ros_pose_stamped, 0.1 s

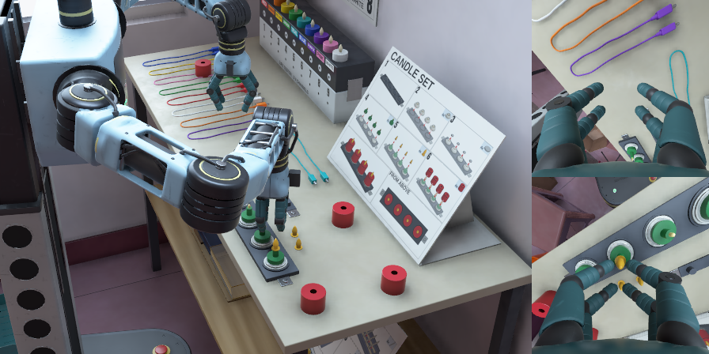R 392 -157 63, 0 0 -100, 26 97 0, 15, tips 18 -16 131, 19 16 131, -19 10 129, -19 -12 129. L 358 255 111, 0 0 -100, 97 -23 0, 44, tips 19 30 131, 19 -30 131, -19 -30 131, -19 30 131. Base. Camera 207 -1400 1015, 11 82 -56, 99 -14 0
right_pose: {position: {x: 0.3922, y: -0.1569, z: 0.0631}, orientation: {x: 0.130, y: 0.991, z: 0.002, w: 0.002}}
right_gripper: {position: 0.0150}
right_thumb: {thumb_x: 0.0184, thumb_y: -0.0156, thumb_z: 0.1310}
right_index: {index_x: 0.0186, index_y: 0.0156, index_z: 0.1311}
right_middle: {middle_x: -0.0186, middle_y: 0.0103, middle_z: 0.1290}
right_ring: {ring_x: -0.0186, ring_y: -0.0116, ring_z: 0.1292}
left_pose: {position: {x: 0.3583, y: 0.2550, z: 0.1108}, orientation: {x: 0.783, y: 0.622, z: -0.001, w: 0.000}}
left_gripper: {position: 0.0436}
left_thumb: {thumb_x: 0.0186, thumb_y: 0.0298, thumb_z: 0.1311}
left_index: {index_x: 0.0186, index_y: -0.0300, index_z: 0.1311}
left_middle: {middle_x: -0.0186, middle_y: -0.0297, middle_z: 0.1309}
left_ring: {ring_x: -0.0186, ring_y: 0.0299, ring_z: 0.1314}
base: {forward: 0.0000, left: 0.0000, turn_left: 0.000}

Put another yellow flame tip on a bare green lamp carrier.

right_pose: {position: {x: 0.3935, y: -0.1572, z: 0.0626}, orientation: {x: 0.130, y: 0.991, z: 0.002, w: 0.002}}
right_gripper: {position: 0.0174}
right_thumb: {thumb_x: 0.0184, thumb_y: -0.0162, thumb_z: 0.1309}
right_index: {index_x: 0.0186, index_y: 0.0167, index_z: 0.1311}
right_middle: {middle_x: -0.0186, middle_y: 0.0154, middle_z: 0.1305}
right_ring: {ring_x: -0.0186, ring_y: -0.0156, ring_z: 0.1307}
left_pose: {position: {x: 0.3584, y: 0.2548, z: 0.1108}, orientation: {x: 0.783, y: 0.621, z: -0.001, w: 0.000}}
left_gripper: {position: 0.0433}
left_thumb: {thumb_x: 0.0186, thumb_y: 0.0293, thumb_z: 0.1312}
left_index: {index_x: 0.0186, index_y: -0.0296, index_z: 0.1313}
left_middle: {middle_x: -0.0186, middle_y: -0.0296, middle_z: 0.1311}
left_ring: {ring_x: -0.0186, ring_y: 0.0300, ring_z: 0.1313}
